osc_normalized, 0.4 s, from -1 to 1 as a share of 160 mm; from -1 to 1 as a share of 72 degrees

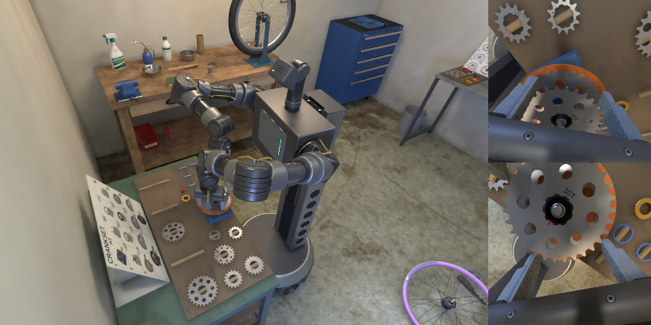R 381 10 981, 9 11 -99, 80 -59 0, 82. L 448 102 981, -8 -12 -99, 82 -58 0, 83. Base. Camera 673 812 1905, -34 -65 -68, -91 42 4

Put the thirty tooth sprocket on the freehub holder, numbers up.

[0.000, 0.001, -0.013, -0.001, 0.002, 0.001, -0.39, -0.002, 0.003, -0.014, 0.000, 0.000, 0.000, -0.41, 0.000, 0.000, 0.000]
